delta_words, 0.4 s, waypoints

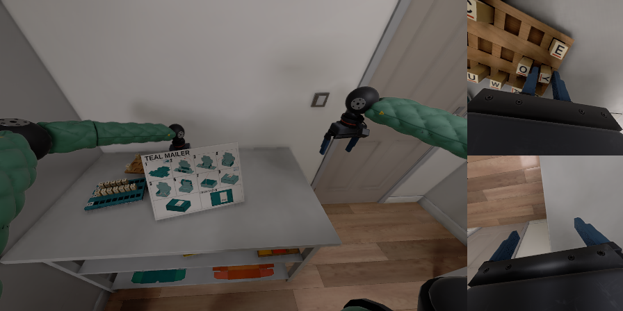R 429 397 522, 0 100 0, -99 0 -15, 110. L -307 634 718, -1 100 0, 99 1 13, 28. Base. Camera 1478, 0 63 77, 100 0 0

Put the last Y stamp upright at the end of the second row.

R left 1 near 1 tipaway 0 L tipaway 0 close 16 B500500500
